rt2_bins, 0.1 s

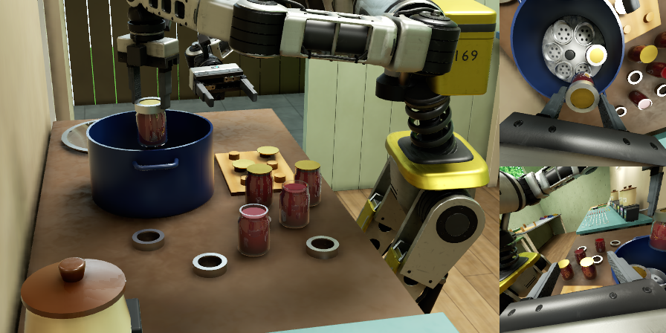R 375 -65 191, -33 93 -18, 94 34 -1, 88. L 535 63 228, 0 0 -100, -85 53 0, 58. Base. Camera 413 1402 637, -5 -92 -38, -100 5 0

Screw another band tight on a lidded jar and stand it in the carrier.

0 128 128 128 128 128 128 51 128 128 115 128 128 128 135 128 128 128
